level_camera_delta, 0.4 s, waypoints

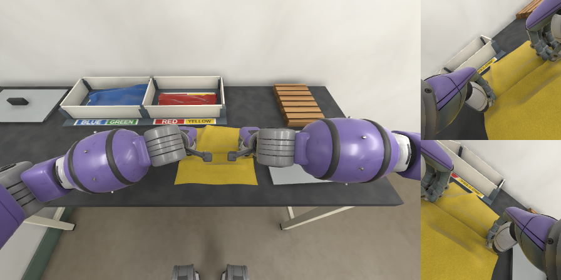R 107 456 278, 0 100 1, -4 -1 100, 0, tips 16 41 123, 20 53 124, 4 54 124, -12 52 122. L -62 457 279, 0 100 0, -9 0 -100, 0, tips 14 -46 120, 20 -52 124, 4 -53 123, -13 -51 122. Base. Head 0 54. Camera 470, 0 81 58, 100 0 0

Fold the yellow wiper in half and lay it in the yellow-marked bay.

R500503499503500500500t504531484i499482491m500491497r500498500 L500503499504500500500t506475486i499517492m501507497 B500500500
